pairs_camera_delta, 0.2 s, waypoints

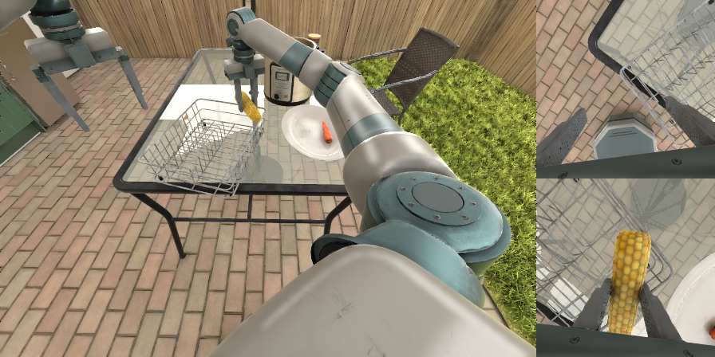R -78 -275 800, 0 65 76, 90 -33 29, 45. L -378 -160 519, 0 66 75, 72 -52 46, 128. Camera 596, 0 -65 -76

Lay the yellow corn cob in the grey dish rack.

R: position x=-20 y=+4 z=+0 rotation rx=-0.1 ry=+7.2 rz=+9.0 grip=-11 | L: position x=+0 y=+0 z=+0 rotation rx=+0.1 ry=+0.0 rz=+0.0
